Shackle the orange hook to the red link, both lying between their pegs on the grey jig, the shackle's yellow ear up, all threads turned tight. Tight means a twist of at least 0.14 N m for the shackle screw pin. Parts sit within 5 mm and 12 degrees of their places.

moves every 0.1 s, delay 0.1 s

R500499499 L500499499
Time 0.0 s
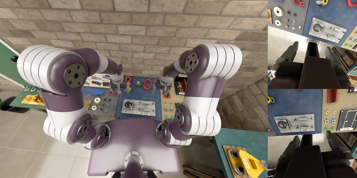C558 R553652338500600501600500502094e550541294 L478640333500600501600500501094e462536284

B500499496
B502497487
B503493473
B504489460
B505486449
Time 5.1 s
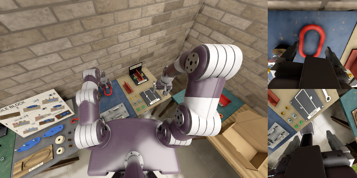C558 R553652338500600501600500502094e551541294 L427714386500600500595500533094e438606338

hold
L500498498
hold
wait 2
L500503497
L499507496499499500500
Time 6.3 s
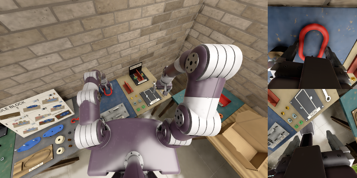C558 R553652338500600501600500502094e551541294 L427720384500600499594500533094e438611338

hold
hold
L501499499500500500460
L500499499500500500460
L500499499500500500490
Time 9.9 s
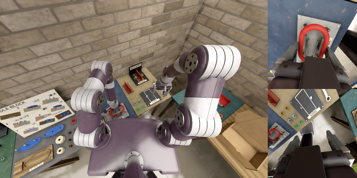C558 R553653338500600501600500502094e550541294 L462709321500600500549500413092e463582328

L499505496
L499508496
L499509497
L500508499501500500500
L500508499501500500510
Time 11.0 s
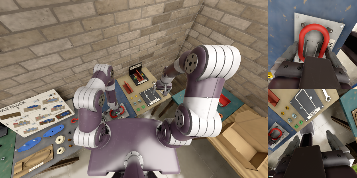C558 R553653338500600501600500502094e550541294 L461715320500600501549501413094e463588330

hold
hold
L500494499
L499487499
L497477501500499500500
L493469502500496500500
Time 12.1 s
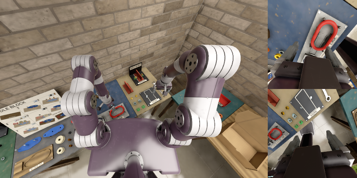C558 R553653338500600501600500502094e550541294 L450697326501600500567500426094e450570323

L455489523500473500500
L454492523500473500500
L452495523500472500500
L451498523500472501500
L452500523500473501500
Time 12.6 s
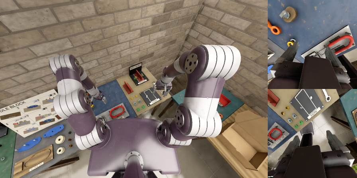C558 R553653338500600501600500502094e551541294 L423692339501600500596499472094e432567320

L452502522500473501500
L452505522500472501500
L452508523500472501500
L452510523500472501500
L454513522500473501500
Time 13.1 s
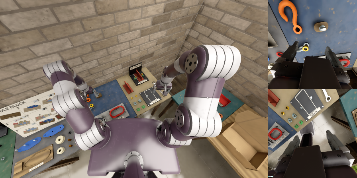C558 R553653338500600501600500502094e551541294 L398694351501600499598499521094e418576321

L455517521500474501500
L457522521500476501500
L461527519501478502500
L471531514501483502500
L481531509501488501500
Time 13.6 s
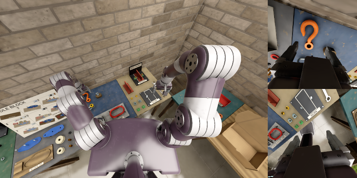C558 R553653338500600501600500502094e551541294 L376706362501600499580500560094e407597323

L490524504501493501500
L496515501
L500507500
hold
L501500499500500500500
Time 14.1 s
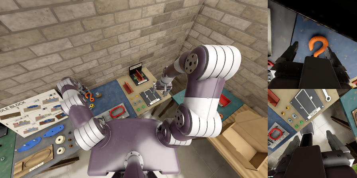C558 R553653338500600501600500502094e551541294 L372715364500600500574500567094e405612323

hold
hold
L505496500
L512494500500499501500
L522494500500497501500
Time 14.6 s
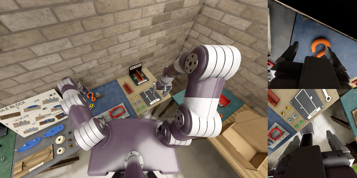C558 R553653338500600501600500502094e551541294 L373715364500600500574500567094e405611323

L528496500500496500500
L525498500500497500500
L516500500500498500500
L508500500
hold
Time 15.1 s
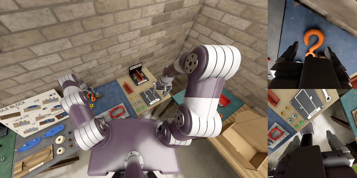C558 R553653338500600501600500502094e551541294 L383714365500600500571500570094e410605326

hold
L501499499
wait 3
L501499499
hold
hold
L501502499
L501506499
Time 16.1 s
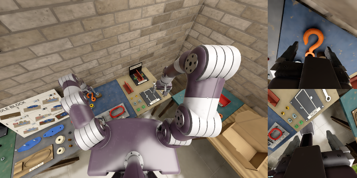C558 R553653338500600501600500502094e551541294 L384714365500600500571500571094e411605326

L501511499
L501514499
L501512498501500500500
L501508499
L501504499
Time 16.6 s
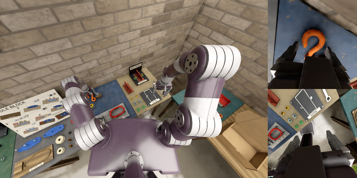C558 R553653338500600501600500502094e551541294 L384720364500600500571500571094e410610326

hold
hold
L501498499500500501460
L501498499500500501460
L501499499500500500460
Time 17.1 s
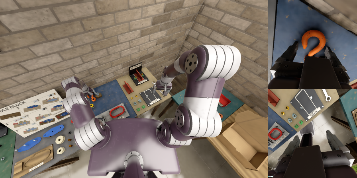C558 R553653338500600501600500502094e551541294 L384721364500600500571500571094e410611327

L501499499500500500460
L500499499500500500490
L500499499500500500490
L501499499500500500490
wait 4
L501494499
L501488499
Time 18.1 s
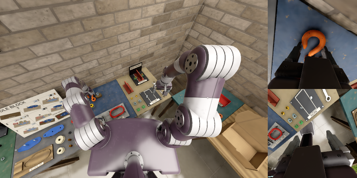C558 R553653338500600501600500502094e551541294 L384721364500600500571500571070e410611327

L501475498501499500500
L503465495500497500500
L507455490500494500500
L512453483500491500500
L516455476500487500500
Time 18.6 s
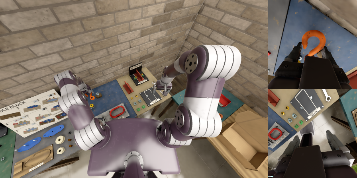C558 R553653338500600501600500502094e551541294 L386706361500600501566500575070e411597325

L520459469499483500500
L523466463499480499500
L526472460499478499500
L528479458499476499500
L529484457499476500500
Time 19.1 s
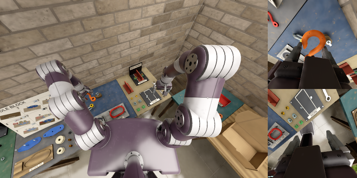C558 R553653338500600501600500502094e551541294 L397689344500600501537500593070e417573316

L529490456499475500500
L529495455499475500500
L529500455500475500500
L528504455500475500500
L528511456499476500500
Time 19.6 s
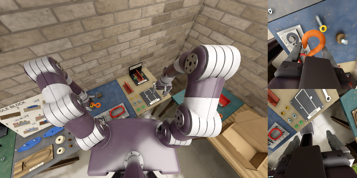C558 R553653338500600501600500502094e551541294 L410686324500600501497499600070e422562308

L527517459499477500500
L525524462499479500500
L522529468500482500500
L516532476500487500500
L509530485500493500500
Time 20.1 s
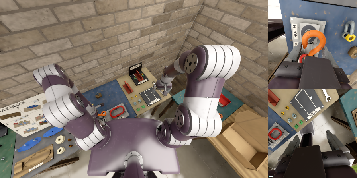C558 R553653338500600501600500502094e551541294 L423698304500600500458500591070e420571309

L504521492500497500500
L502512496
L502505498500499500500
hold
hold
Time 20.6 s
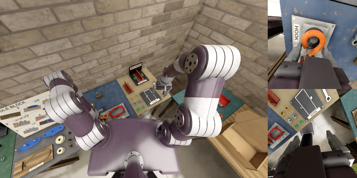C558 R553653338500600501600500502094e551541294 L426709300500600500451500587070e417584312

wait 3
L499498500
hold
L500498499
hold
hold
L500502498
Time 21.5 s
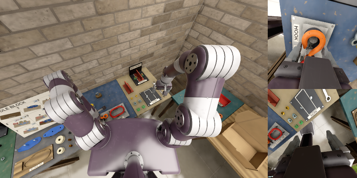C558 R553653338500600501600500502094e551541294 L426709300500600500451500587070e417583312

L500506498500500501500
L500508498
L500508499
L500508499
L501507499500500500515
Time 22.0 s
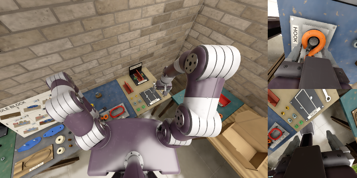C558 R553653338500600501600500502094e551541294 L425713300500600500451500587070e416588313

L501504499
hold
hold
hold
hold
L500494499
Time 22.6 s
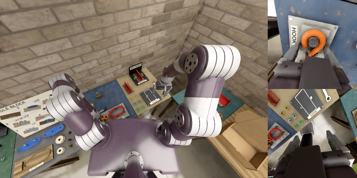C558 R553653338500600501600500502094e551541294 L425715300500600500451500587085e415590314

L500488500500500500497
L497481504500499500500
L492477510500498500489
L482480522500495500500
L474486532500492500489
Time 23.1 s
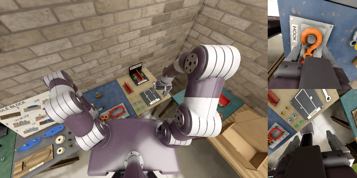C558 R553653338500600501600500502094e551541294 L424708302500600500450500587071e417582312

L469492539500491500500
L468495540500491500490
L472497535500492500500
Re500500499 L475499530500493500500e487502516
L477501527500494501500
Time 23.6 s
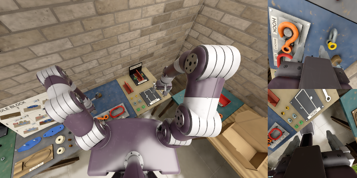C558 R553653338500600501600500502094e551541294 L409704321500600500437501578050e415577313

L479503526500494501500
L481503525501494501500
L487504516501496500500
L492504509
hold
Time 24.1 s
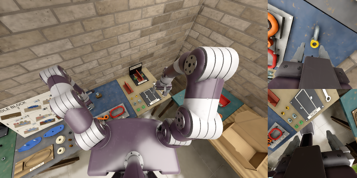C558 R553654338500600501600500502094e551542294 L398707334500600499430501571050e411582318

hold
hold
hold
Re500504496 L500502499500499500500
L499506499
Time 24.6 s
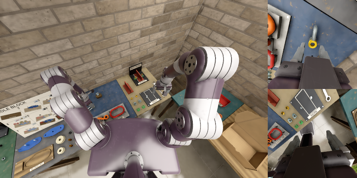C558 R553654338500600501600500502094e551542294 L397708335500600500429500571050e410583319

L499510498
L499512498
L500512498
L500508499
L500503499501500501500
